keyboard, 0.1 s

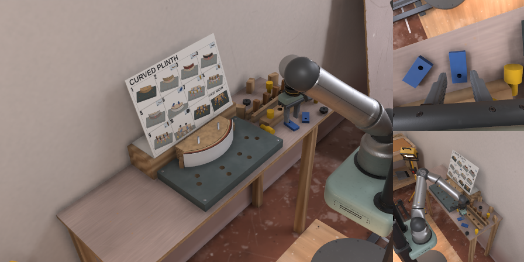R 302 1065 1380, 0 100 0, -84 0 -54, 38. Base. Camera 1958, -5 63 78, 100 7 0

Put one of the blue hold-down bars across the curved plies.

> f3
